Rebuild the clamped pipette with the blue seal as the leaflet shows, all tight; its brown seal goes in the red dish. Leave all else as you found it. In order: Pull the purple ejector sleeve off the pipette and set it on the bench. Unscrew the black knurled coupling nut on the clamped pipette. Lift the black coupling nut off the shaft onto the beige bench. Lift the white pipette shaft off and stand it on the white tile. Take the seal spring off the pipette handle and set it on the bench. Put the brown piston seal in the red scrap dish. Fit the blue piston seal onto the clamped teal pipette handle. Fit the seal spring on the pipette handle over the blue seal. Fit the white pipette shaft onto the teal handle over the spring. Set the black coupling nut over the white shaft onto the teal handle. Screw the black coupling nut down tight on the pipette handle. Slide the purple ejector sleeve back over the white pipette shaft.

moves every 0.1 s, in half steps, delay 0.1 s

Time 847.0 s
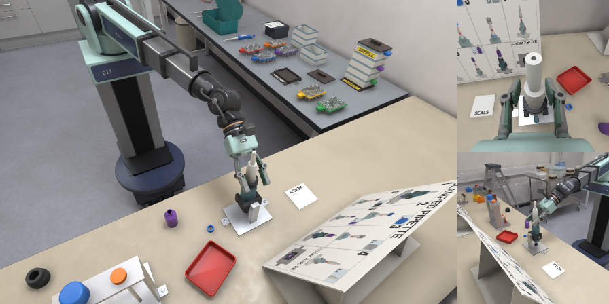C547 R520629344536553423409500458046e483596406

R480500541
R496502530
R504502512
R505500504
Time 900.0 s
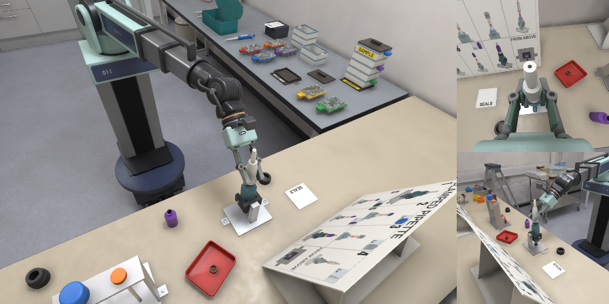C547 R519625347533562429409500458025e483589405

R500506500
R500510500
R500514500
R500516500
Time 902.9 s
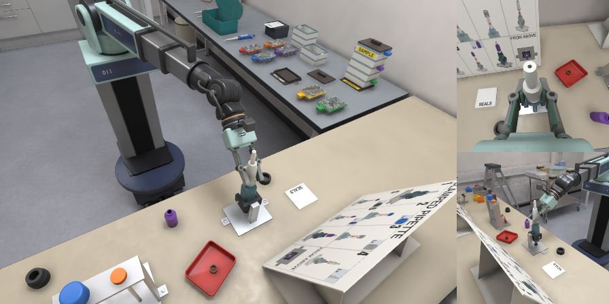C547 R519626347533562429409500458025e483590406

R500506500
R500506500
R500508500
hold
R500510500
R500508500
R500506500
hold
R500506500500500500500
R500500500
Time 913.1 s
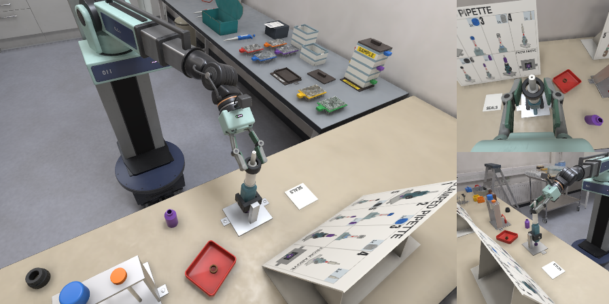C547 R518614350536553424409501458041e480583411

R501512502
R500514500
R500514500
R500512500
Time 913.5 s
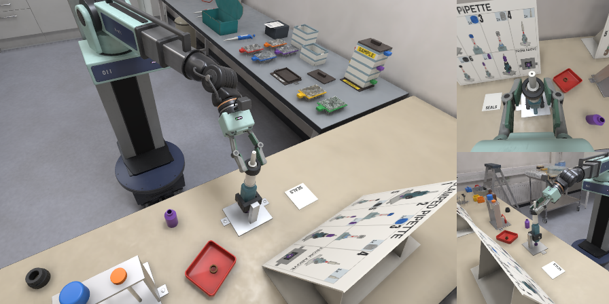C547 R518616350536553424409501458041e479585411

R500512500
R500514500
R500514500
R500514500
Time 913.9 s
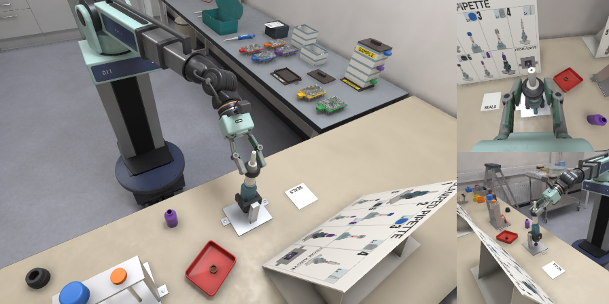C547 R518618350536553424409501458041e479586411

R500514500
R500520500
R500502500
hold
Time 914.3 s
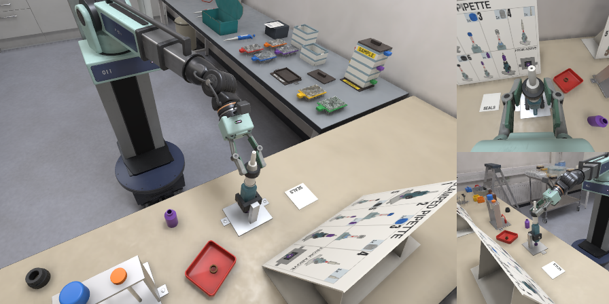C547 R518618350537551422410500457041e479588411

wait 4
R500500500
hold
hold
R499506498
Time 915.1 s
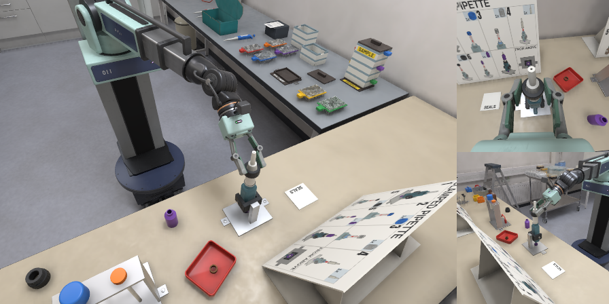C547 R518618350536553424409500458041e479587411

R499510498
R500514500
R500520500
R502502499501500502500
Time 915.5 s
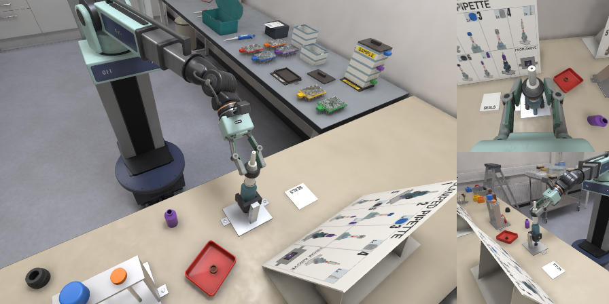C547 R518618350537552423410500457041e479588411

hold
hold
hold
hold
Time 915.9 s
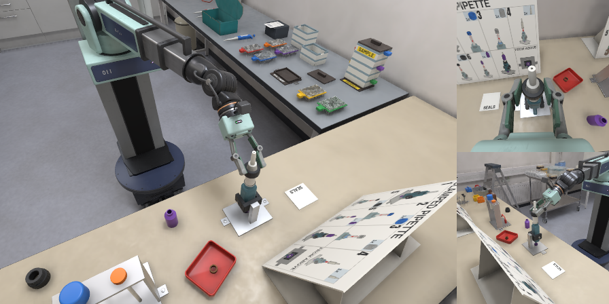C547 R518618350536553423410500457041e479587411

R499502498
R499502498503500500500
hold
R500504500
hold
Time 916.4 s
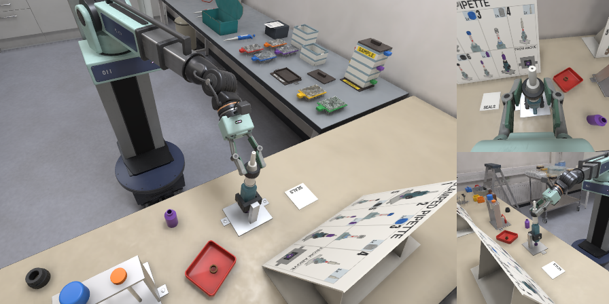C547 R517618350536553424410500457041e479587411

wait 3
R500506500
R502506499
R500504497
R498504497
hold
R498504501
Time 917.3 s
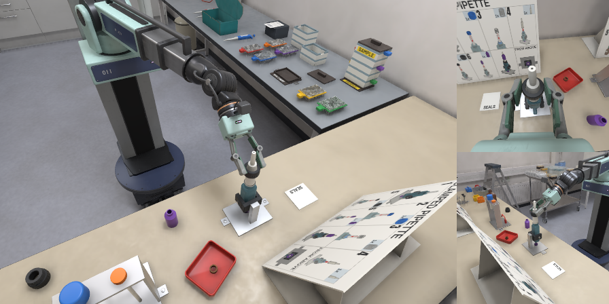C547 R517618350536553423410500457041e479587411

R501502502
hold
R503504500
R500504500
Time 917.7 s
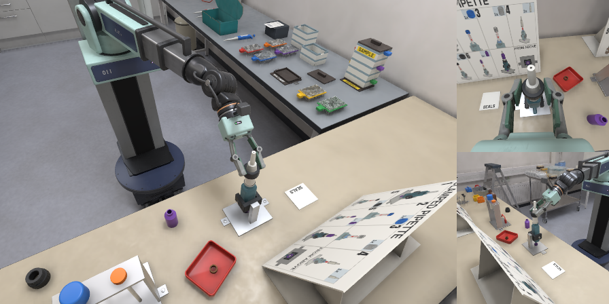C547 R517619350536554424410500457041e479587411

R500504500
R500504500
R500506500502500499500
R500506500
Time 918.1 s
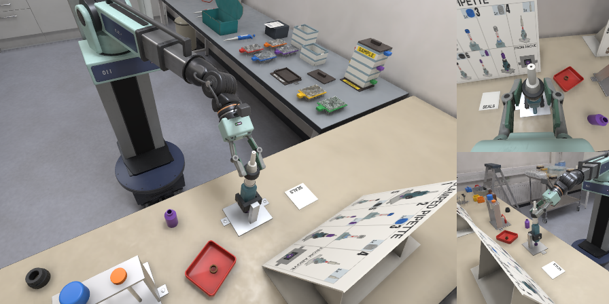C547 R517620350536554424410500457041e479588411

R500506500
R500504500
R500504500
R500504500
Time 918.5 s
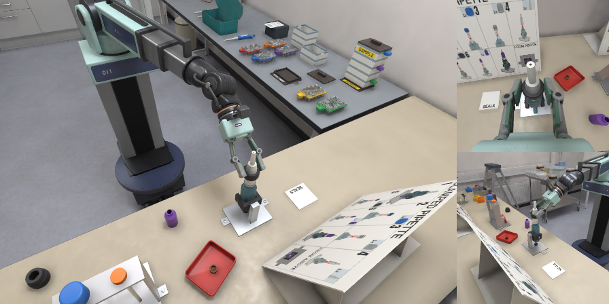C547 R517621350536554424410501457041e479589411

R500506500
R500506500503500500500
R500506500
R500506500
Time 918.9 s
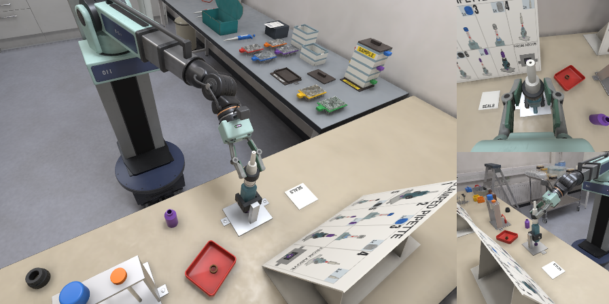C547 R517622350536554424410501457041e479589411

hold
R500506500
hold
R500506500
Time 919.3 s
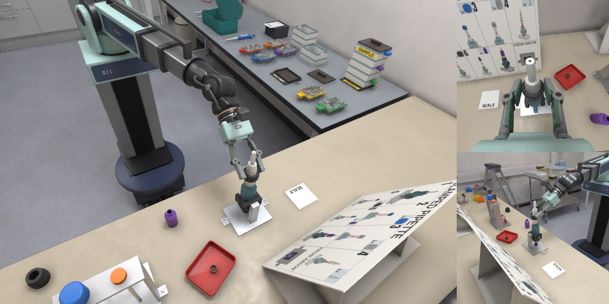C547 R517622350536555425410501457041e479590410

R500506500502500499500
R500506500
R500506500
hold
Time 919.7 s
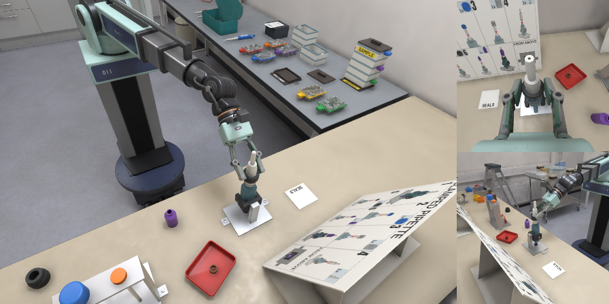C547 R517623350536555425410502457041e479590410

R498506501
hold
R500506500
R501504502503500500500
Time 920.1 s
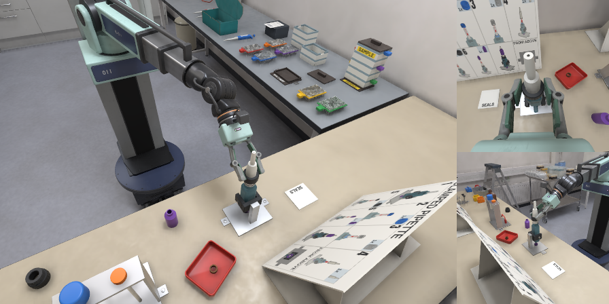C547 R517624350536555425410502457041e479591410

R501506502
hold
R500506500
hold
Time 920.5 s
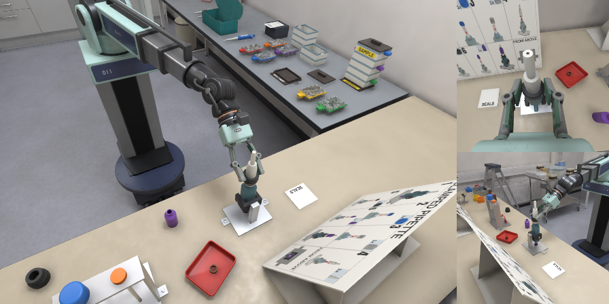C547 R517625350536556426410502457041e479591410

R500506500
R500504500
R500506500
R500506500502500499500
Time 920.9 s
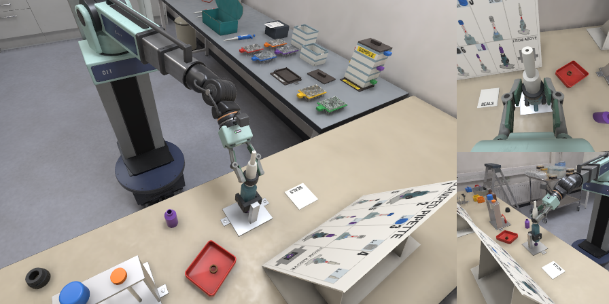C547 R517626350536556426410502457041e479592410

hold
R500504500
R500504500
R500506500
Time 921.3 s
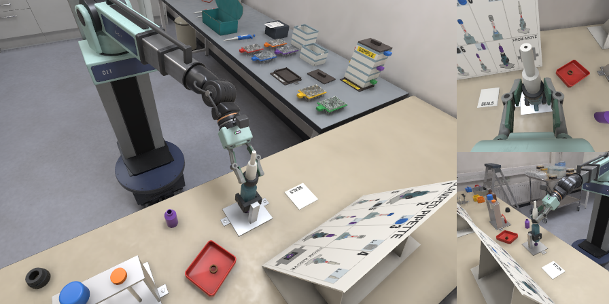C547 R517627350537557426410503457041e479593410

R500506500
R500506500
R500506500503500500500
hold
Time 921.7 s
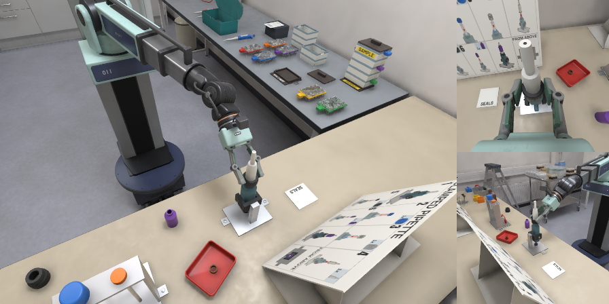C547 R517628350537557426410503457041e479593410

R500504500
R501506502
hold
R500508503
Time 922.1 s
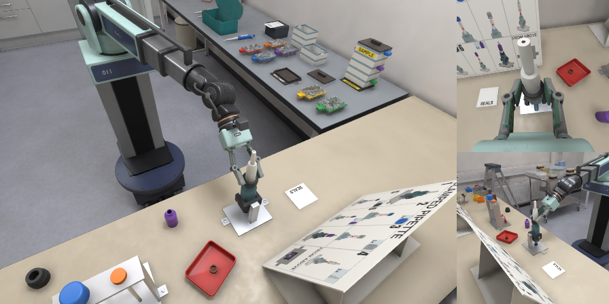C547 R517628350537557427410503457041e479594409

hold
R500508500
R500506500502500499500
hold
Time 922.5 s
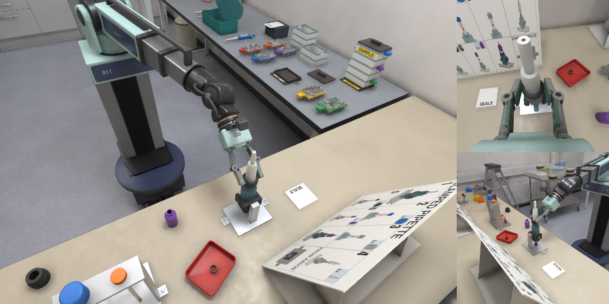C547 R517629350537556426410503457041e479594410

R501500502499500498500
R500500500499500498500
R500502500497500500500
R500504500498500501500
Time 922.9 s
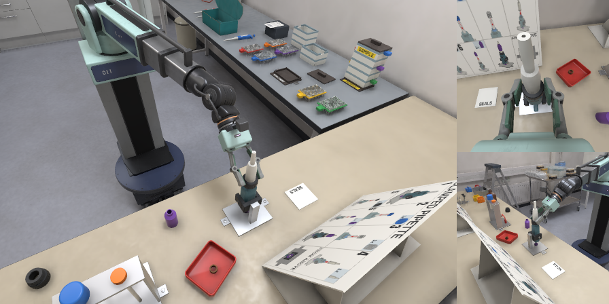C547 R517629350537556426410503457041e479595410

hold
R500506500
R500508500501500502500
hold
R500506500
R500504500503500500500
hold
R500500500500500500500
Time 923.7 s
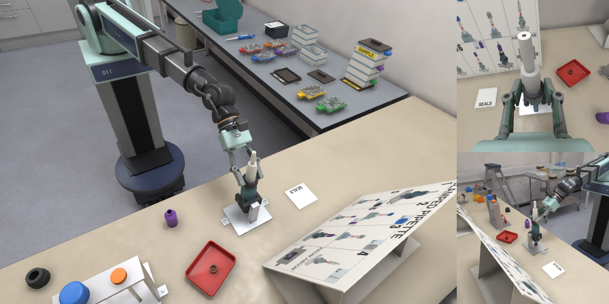C547 R517629350537556426410503457041e479595410

hold
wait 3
R500502500500506500500
R500502500500514500500
R503502500500524500500
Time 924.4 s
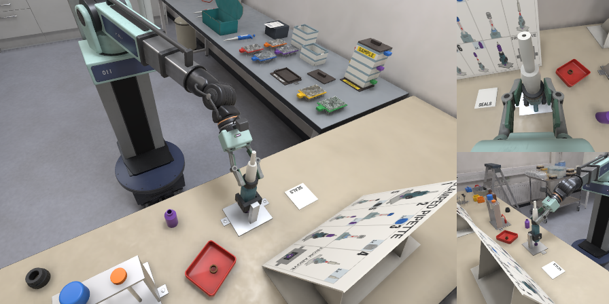C547 R517629350535556425409502459041e480595410

R503502500500532500500
R503502500500536500500
R502502499500538500500
R502502499500532500500
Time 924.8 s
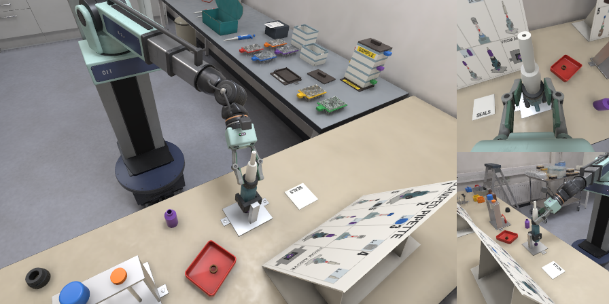C547 R518629350521556420403502477041e486595412

R502502499500526500510
R500500500500514500505
hold
R500500500
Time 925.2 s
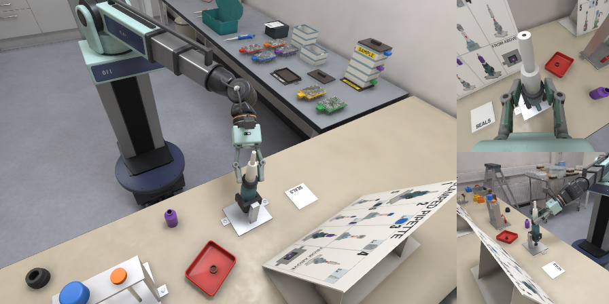C547 R518629350509556418400502491050e494595413

hold
hold
hold
hold
hold
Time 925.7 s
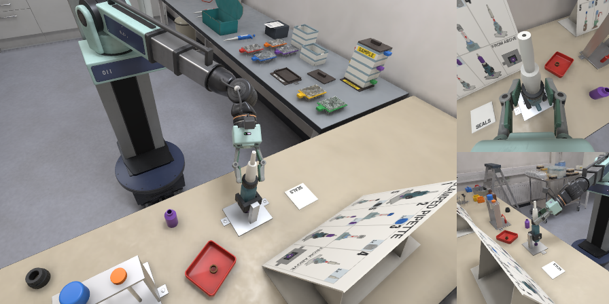C547 R518629350509556418400502491046e494595413

R490502500
R482504495
R484504474
R494504453
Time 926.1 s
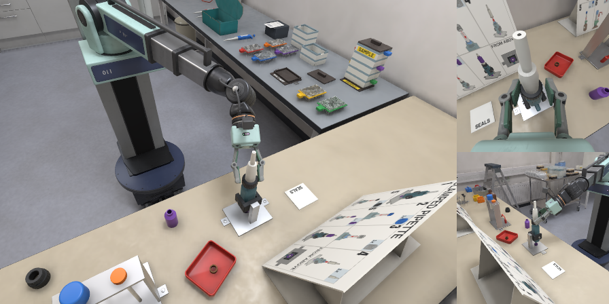C547 R517629350510556418401503490048e493595413

R513504456
R530502476
R528502512
R517500537
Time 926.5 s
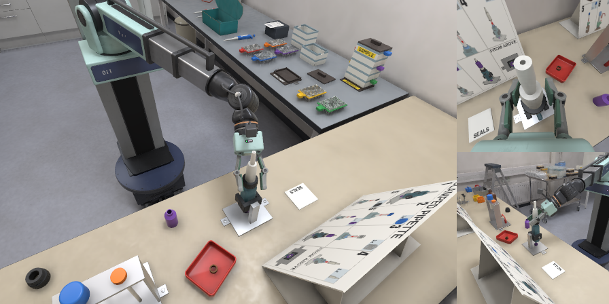C547 R519630344509556418400502491047e495596407

R506498554
R503498559
R488500542
R474500518
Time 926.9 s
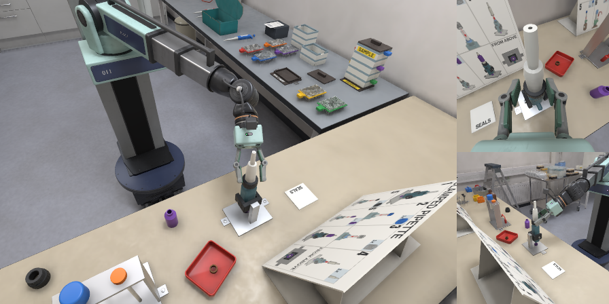C547 R518630351508556418400502491048e495596413

R474500487
R482500461
R494500446500502500500
R498500442
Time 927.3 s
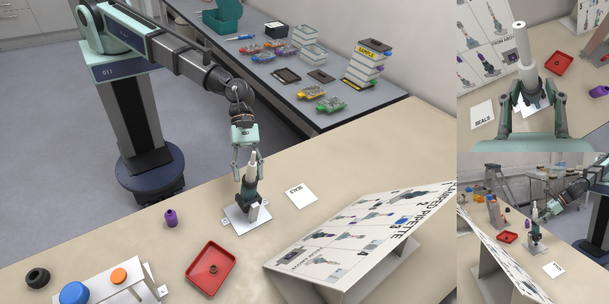C547 R517630350510556418401503489048e492596414

R514500461
R530498484
R529498514
R518500539
